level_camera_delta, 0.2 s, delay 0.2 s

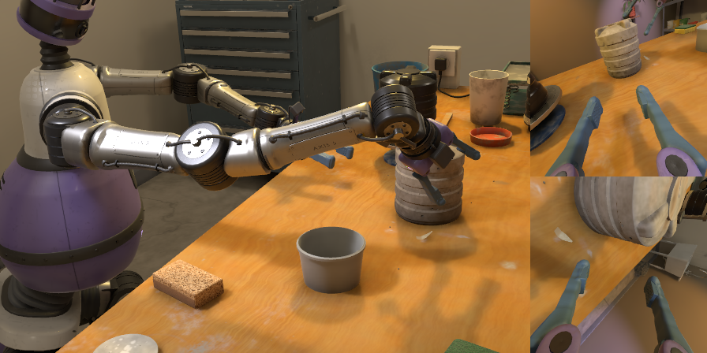R 304 445 1047, 58 70 42, 65 -71 28, 85. L 131 510 1348, 72 20 -66, -67 0 -74, 54. Camera 577, -2 38 93, 100 6 0

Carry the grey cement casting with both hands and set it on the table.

R500507496499500500500 L500501496
